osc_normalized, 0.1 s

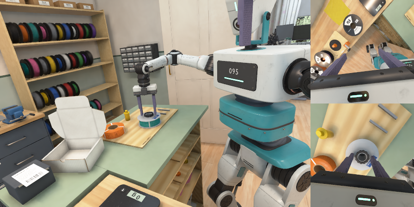R 404 -394 937, 0 0 -100, -90 43 0, 69. L 327 295 1307, 0 0 -100, 0 -100 0, 128. Base. Camera 649 545 1330, -28 -90 -33, -93 34 -12

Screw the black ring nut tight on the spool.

[0.000, 0.000, 0.000, 0.000, 0.000, 0.180, -0.07, 0.000, 0.000, 0.000, 0.000, 0.000, 0.000, -1.00, 0.000, 0.000, 0.000]
